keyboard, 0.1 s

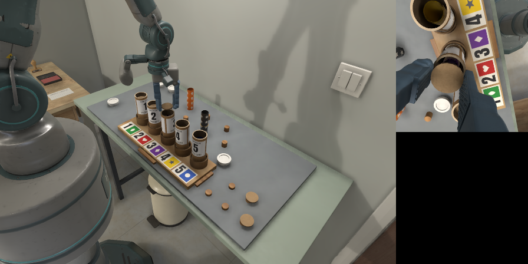R -112 479 719, -1 100 -1, -98 -1 -19, 39. Base. Camera 667, 2 63 77, 100 -3 0

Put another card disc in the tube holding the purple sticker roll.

> f2 x2
